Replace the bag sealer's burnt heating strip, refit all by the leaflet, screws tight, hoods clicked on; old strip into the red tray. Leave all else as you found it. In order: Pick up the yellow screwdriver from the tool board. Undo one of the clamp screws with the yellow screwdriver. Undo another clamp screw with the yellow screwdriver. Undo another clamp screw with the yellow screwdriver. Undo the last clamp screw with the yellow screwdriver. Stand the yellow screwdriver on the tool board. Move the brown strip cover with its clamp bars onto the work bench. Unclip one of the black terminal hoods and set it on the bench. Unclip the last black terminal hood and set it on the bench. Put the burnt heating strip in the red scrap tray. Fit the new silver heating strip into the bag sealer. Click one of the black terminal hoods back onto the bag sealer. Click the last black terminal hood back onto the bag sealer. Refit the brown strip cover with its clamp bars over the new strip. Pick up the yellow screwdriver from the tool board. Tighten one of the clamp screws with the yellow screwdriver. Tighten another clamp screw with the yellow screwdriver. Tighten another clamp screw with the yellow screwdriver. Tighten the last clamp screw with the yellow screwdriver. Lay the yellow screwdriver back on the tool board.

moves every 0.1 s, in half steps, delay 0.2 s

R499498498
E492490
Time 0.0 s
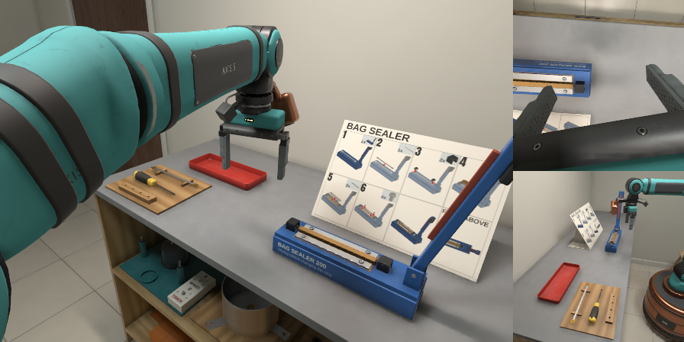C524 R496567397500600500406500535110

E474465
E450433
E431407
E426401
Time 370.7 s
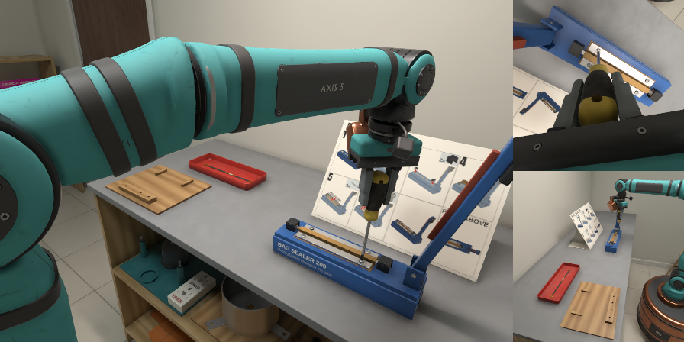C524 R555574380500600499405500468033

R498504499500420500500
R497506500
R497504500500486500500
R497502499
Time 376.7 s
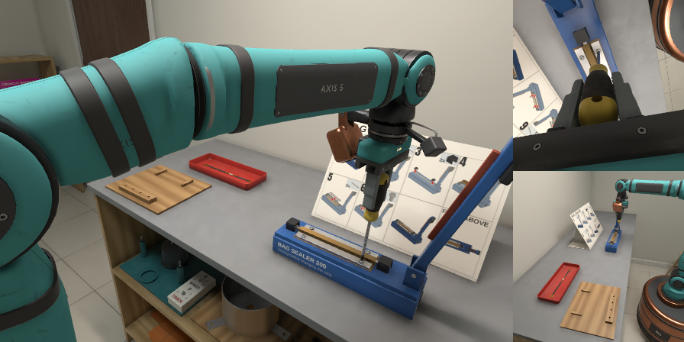C524 R555574380500600500438500421033

R497502500500608500500
R497502500500632500500
R497502500500642500500
R496502498500646500500
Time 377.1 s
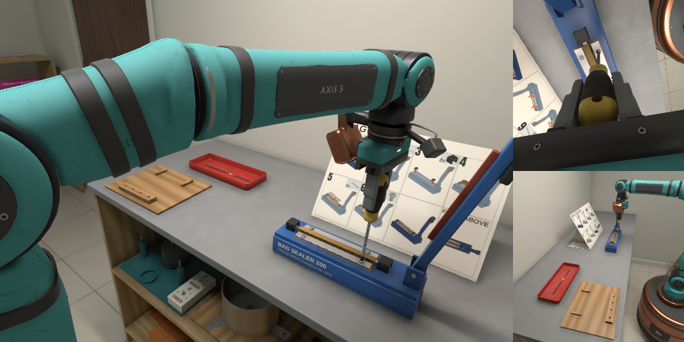C524 R555575380500600499423500436033

R496502499500646500500
R498502498500646500500
R498502498500646500500
R497502499500646500500
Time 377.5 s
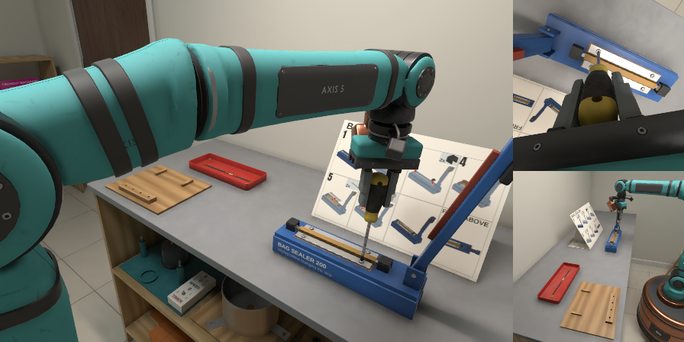C524 R555575380499600499402500520033

R497502499500646500500
R497502500499646498500
R497502500500646500500
R498502499500646500500
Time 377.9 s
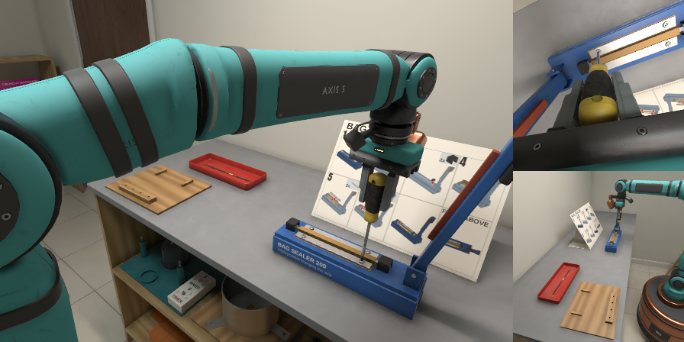C524 R555575380499600500447499585033

R498502499500646500500
R498502500500646500500
R498502500500646500500
R497502499500646500500
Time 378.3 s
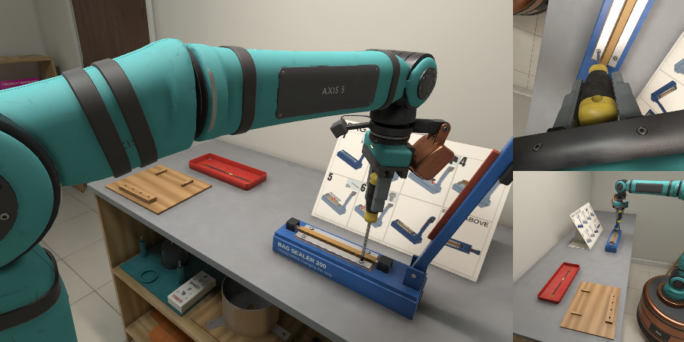C524 R555575380499600500524500597033

R499502498500646500500
R499502499500646500500
R498502499500646500500
R498502499500646500500
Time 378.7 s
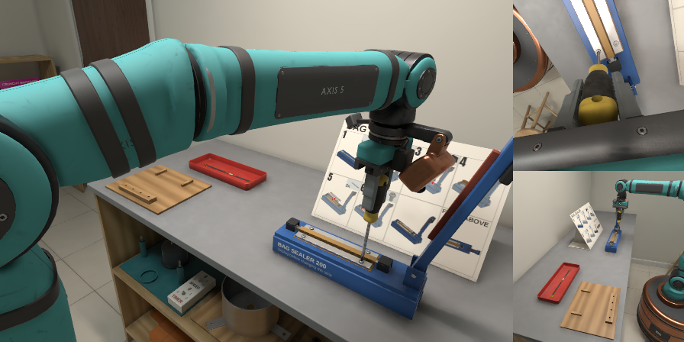C524 R555575380500600501587500549033

R498502500500646500500
R498502498500646500500
R498502498500626500500
R499502498500584500500
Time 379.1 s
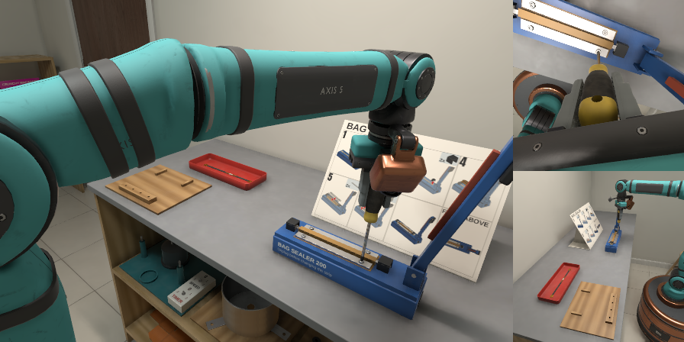C524 R555575380500600500596500471033

hold
R499502498
hold
hold
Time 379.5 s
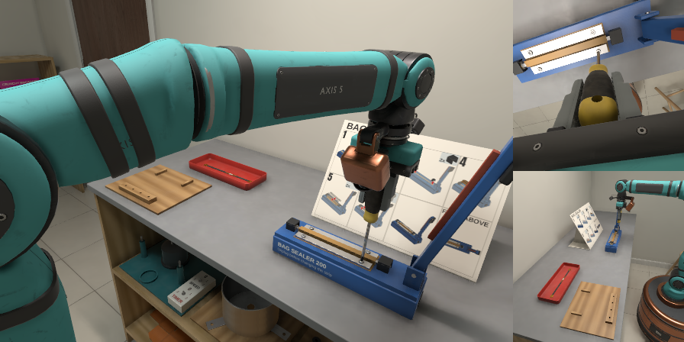C524 R555575380500600500573500432033

R497494497
R497488497500494500500
R497488497500456500500
R496490498500412500500
R497496500500376500500
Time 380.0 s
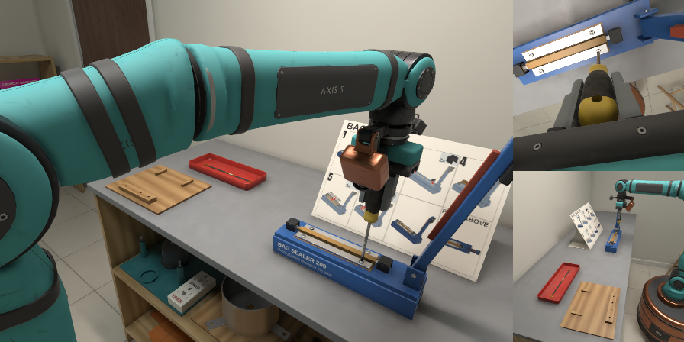C524 R555574380500600500574500433033

R498498501502362499500
R498500501501358497500
R498498498500358498500
R496498498500356498500
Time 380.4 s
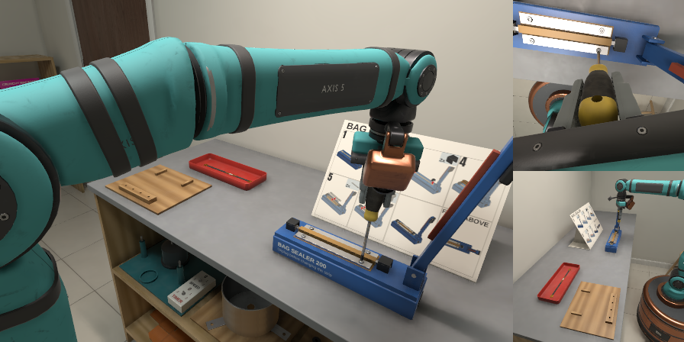C524 R555574380499600501600501492033

R497496497500356500500
R496496498500356500500
R498496499500356500500
R497498500501356499500
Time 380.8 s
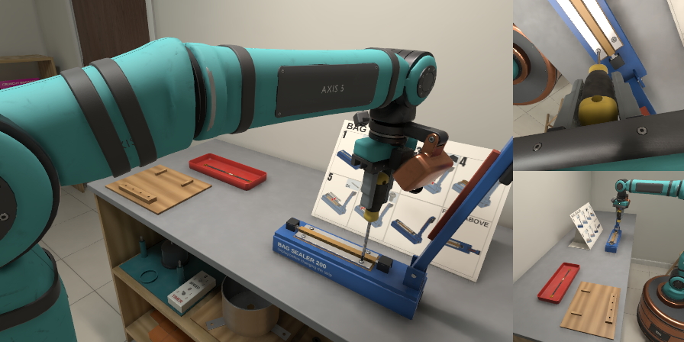C524 R555574380499600500575500566033

R497498499502356499500
R497498499502356499500
R498496498500356500500
R498496498500356500500
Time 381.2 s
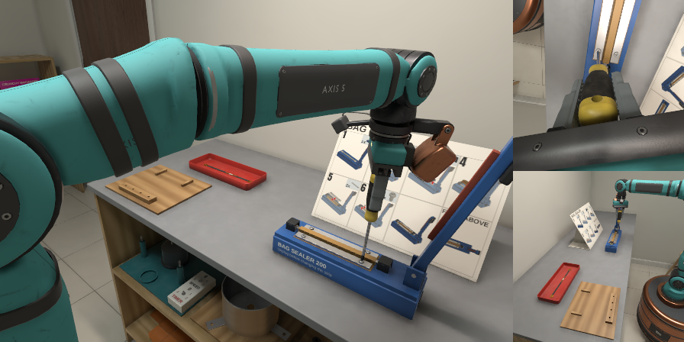C524 R555574380499600500514500599033

R496496499500356500500
R496496498500356500500
R497496498500356500500
R499498498500358500500
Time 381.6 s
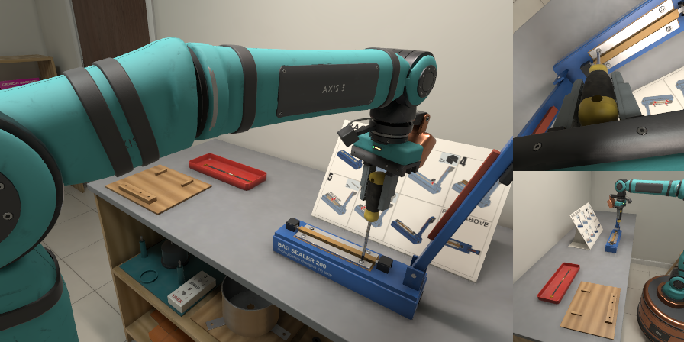C524 R555574380499600500438500579033

R497498499500358500500
R497498499500356500500
R498496498500356500500
R498496498500356500500
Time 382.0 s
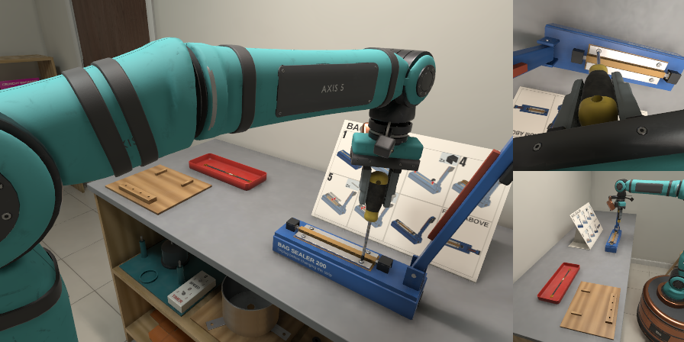C524 R555574380500600499400500500033

R498496499500360500500
R496500498500392500500
R496506499
R496506498500510500500
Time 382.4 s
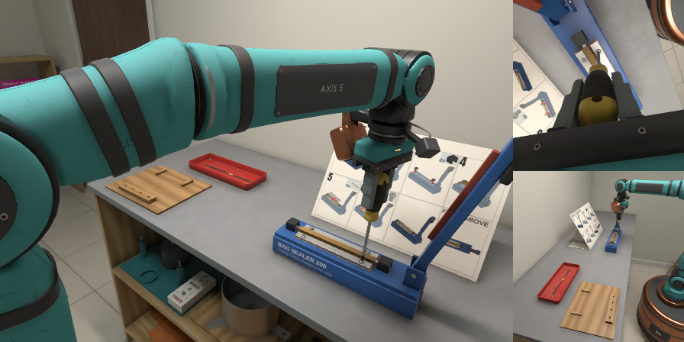C524 R555574380501600500430500429033

R497504500500572500500
R497504500500616500500
R499502499500636500500
R498502499500644500500
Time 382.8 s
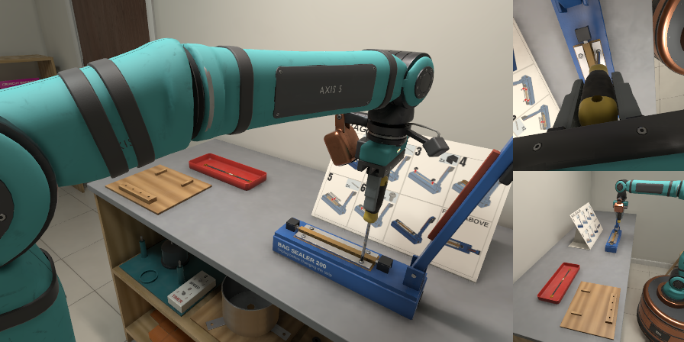C524 R555575380501600499432500427033

R498502499500646500500
R498502499500646500500
R498502500500646500500
R498502498500646500500
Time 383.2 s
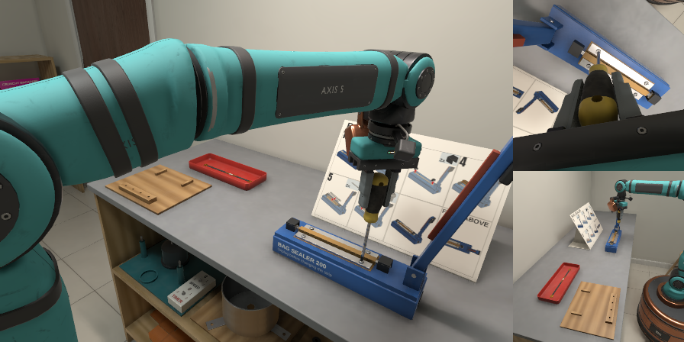C524 R555575380499600499400500504033

R497502499500648500500
R497502499499648498500
R497502500499646499500
R497502500498646499500
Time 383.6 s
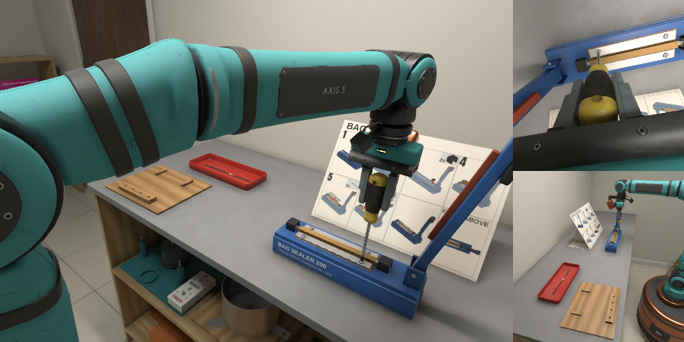C524 R555575380499600500427499568033

R498502499500646500500
R498502500500648500500
R498502498500648500500
R498502498500640500500
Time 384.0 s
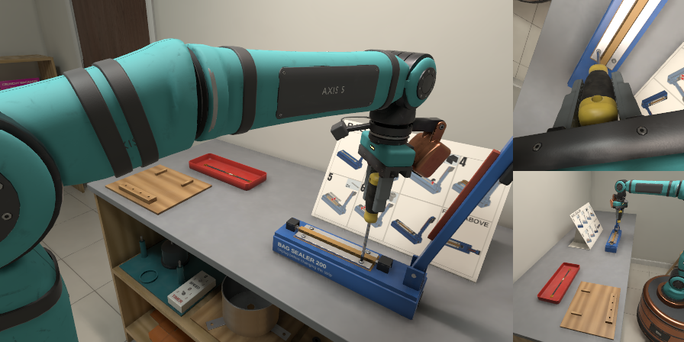C524 R555575380499600500509500600033

R497502499500604500500
hold
hold
R499502499
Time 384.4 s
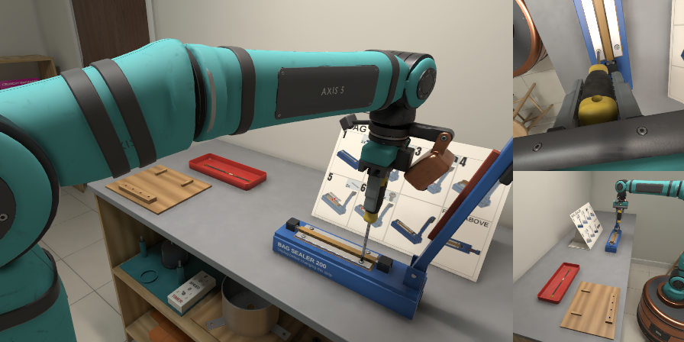C524 R555575380499600501570500572033

hold
hold
R499502499500504500500
R499502499500500500500
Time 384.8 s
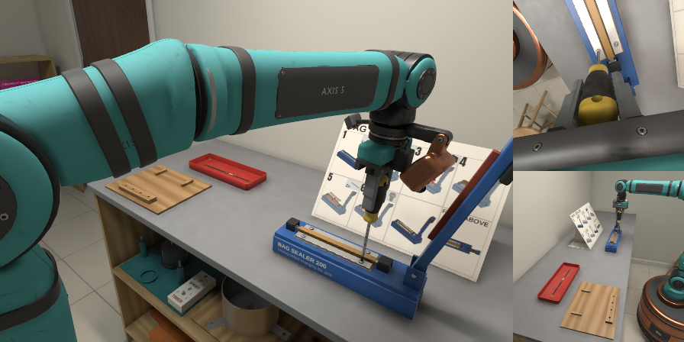C524 R555575380499600501573500568033

R499502499500496500500
R499500499500494500500
R497494497
R497486497
R497470497
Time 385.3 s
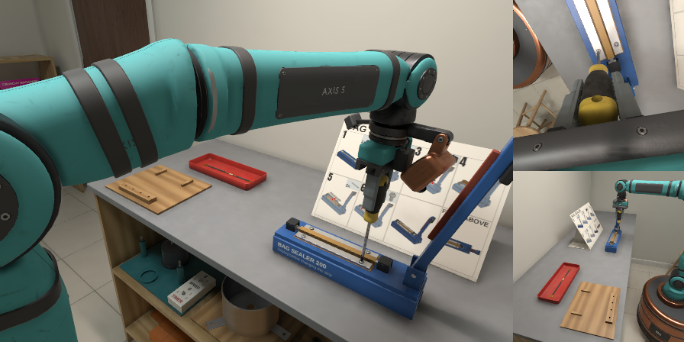C524 R555575380499600500572500570033

R496454499
R489450506
R476456513
R451470527500498500500
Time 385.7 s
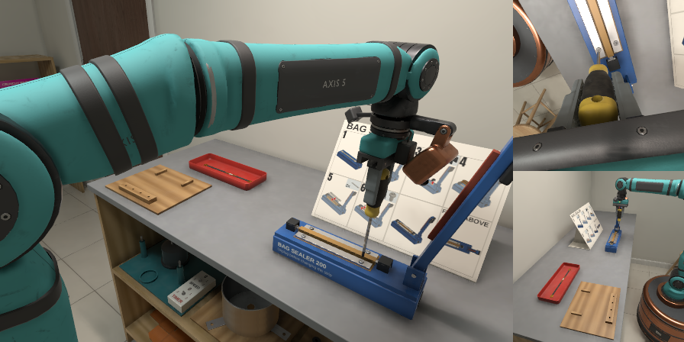C524 R554570380499600500572500570033

R426484542501498501500
R399492558
R380496567503498503500
R370496574503498503500
